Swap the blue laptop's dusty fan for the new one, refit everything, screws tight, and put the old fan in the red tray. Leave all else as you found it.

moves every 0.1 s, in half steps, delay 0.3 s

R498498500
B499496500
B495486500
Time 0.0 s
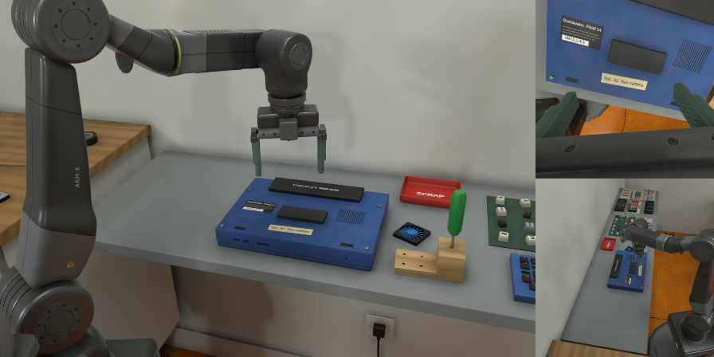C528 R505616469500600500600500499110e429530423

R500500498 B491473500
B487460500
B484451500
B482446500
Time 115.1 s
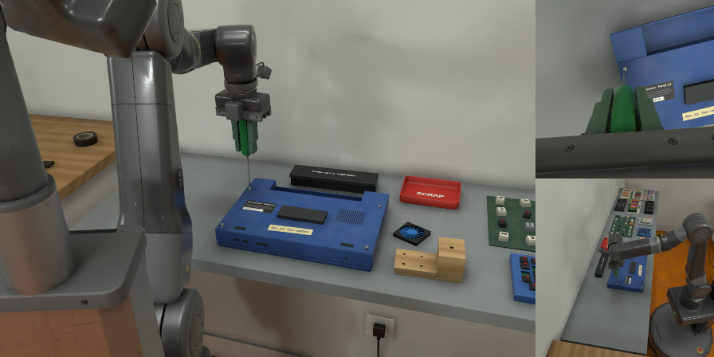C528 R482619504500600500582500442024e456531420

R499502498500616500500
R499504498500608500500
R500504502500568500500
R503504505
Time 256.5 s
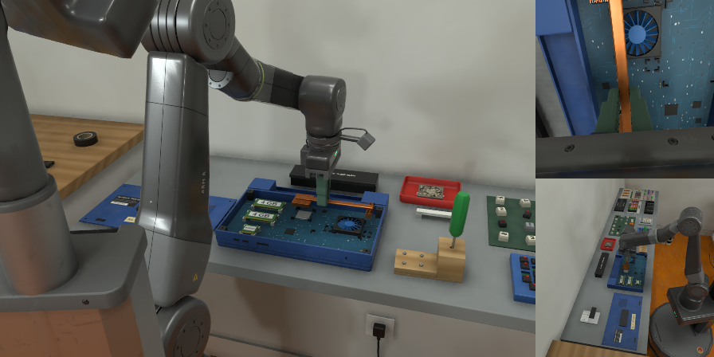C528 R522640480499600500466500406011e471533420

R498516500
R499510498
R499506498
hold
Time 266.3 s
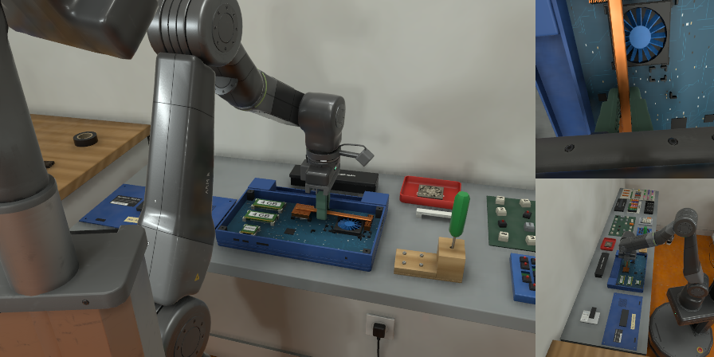C528 R522649480499600500466500406011e474535424

hold
R498490500
R499484498
R499480498
R498482500
R498490500
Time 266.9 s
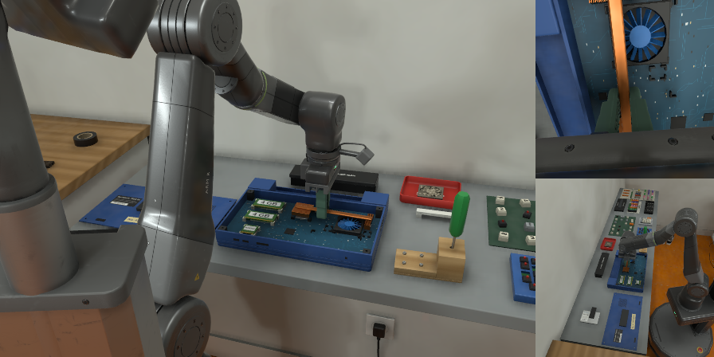C528 R522648480499600500466500406011e473535424

hold
hold
R498504500499500498500
R496508499497500493500
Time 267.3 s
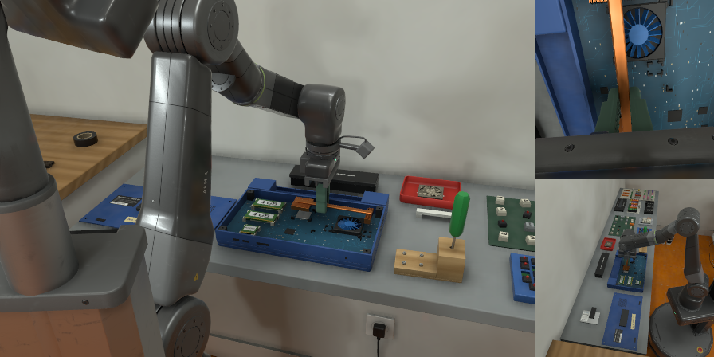C528 R522645480499600500466500406011e472534422

R496510499
R498510500
hold
hold
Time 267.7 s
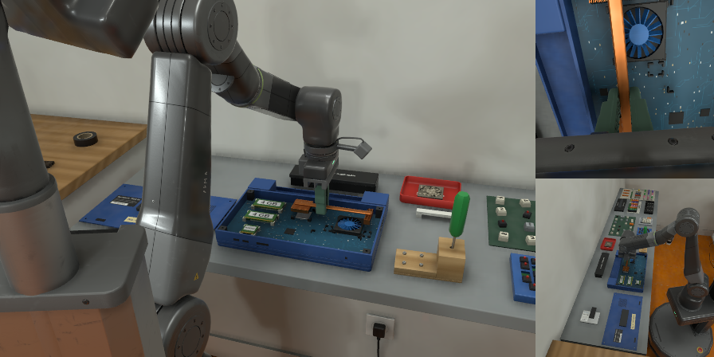C528 R522646480502600499466500406011e472534423

hold
R499504498
R499510498501500502500
R498512500
R500510500501500502500
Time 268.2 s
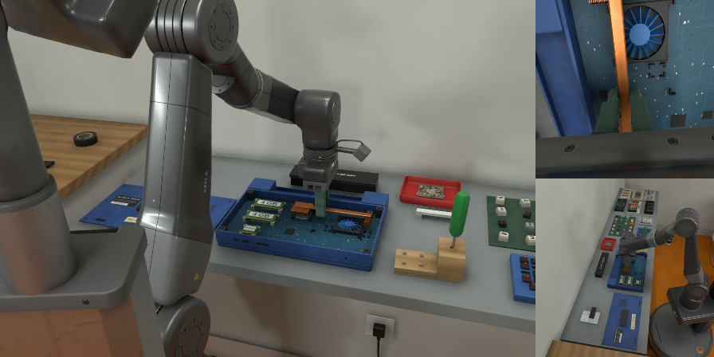C528 R522648480502600499466500406011e472534424

R500516500
R500520500501500504500
R500522500
hold
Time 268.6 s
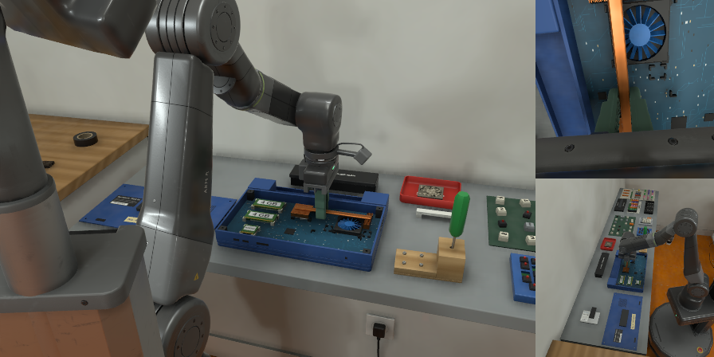C528 R522649480501600500466500406011e473535424

hold
R500514500
R500508500
R500500500
R500496500
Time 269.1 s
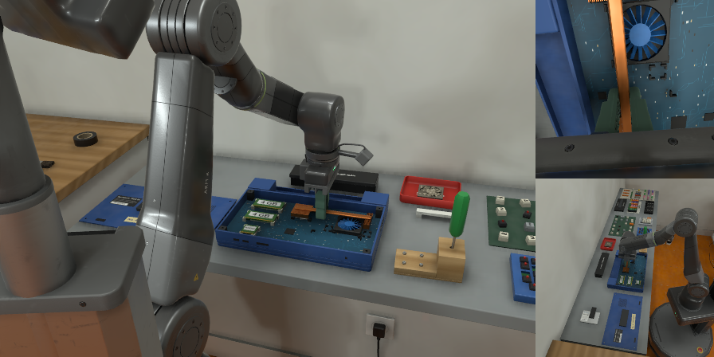C528 R522649480499600501466500406011e474535425

R500494500
R499494498
hold
hold
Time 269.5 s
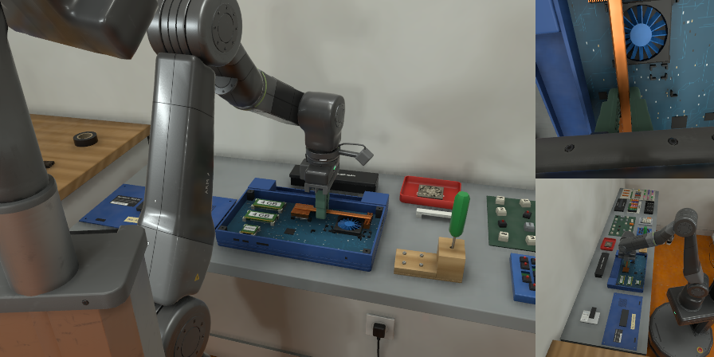C528 R522649480499600500466500406011e474535424

R498494500
R498492500
R499500498
R499510498
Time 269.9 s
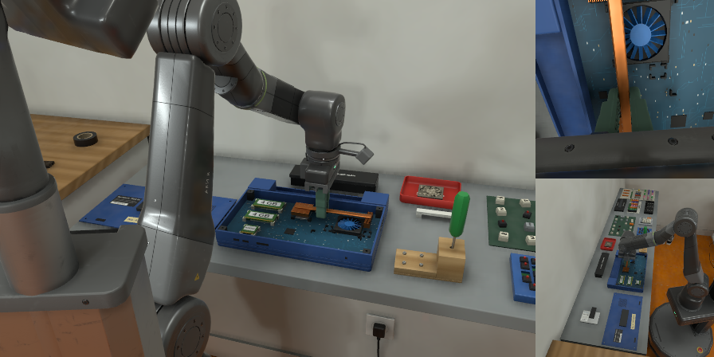C528 R522648480499600500466500406011e473535424

R500514498
R498514500
R498518500
R498524500
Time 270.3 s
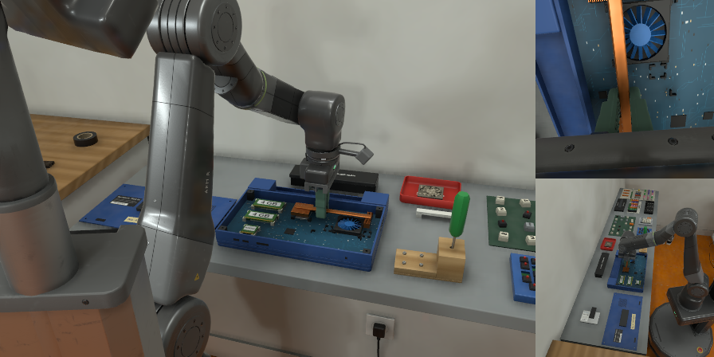C528 R522649480499600500466500406011e474535424

R499526498
hold
hold
hold
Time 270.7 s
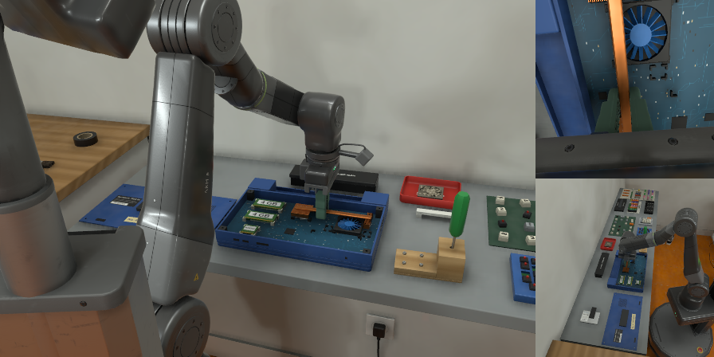C528 R522649480499600501466500406011e474535425

R498516500
R498508500
R498502500
R499496498
R499494498
